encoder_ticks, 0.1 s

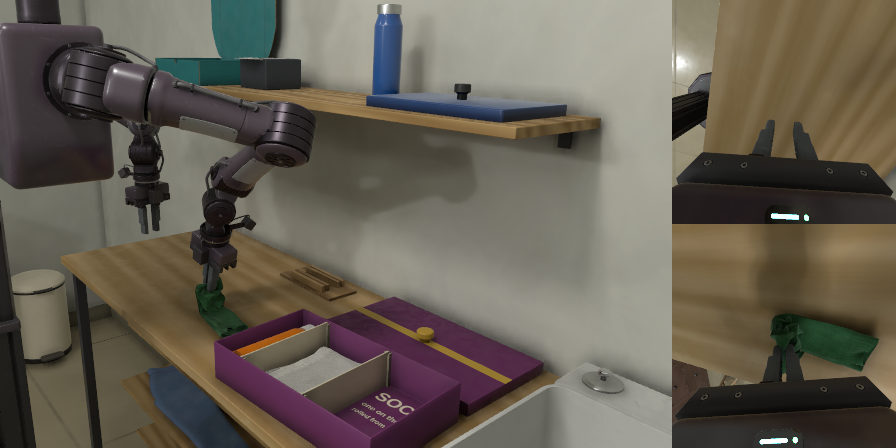R joints 74 35 -112 111 -46 -18 -32, 351 -32 79, 2 31 -95, 14 -94 -30, 5. L joints 92 72 -121 114 -62 -11 53, 370 333 120, 0 0 -100, 97 24 0, 26. Torso joints 843. Base. Camera -269 -1209 607, 62 73 -28, 77 -64 2
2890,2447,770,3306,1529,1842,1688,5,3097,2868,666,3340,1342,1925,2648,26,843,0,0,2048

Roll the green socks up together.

2827,2555,772,3289,1668,1910,1623,0,3097,2868,666,3338,1342,1926,2647,26,843,0,0,2048
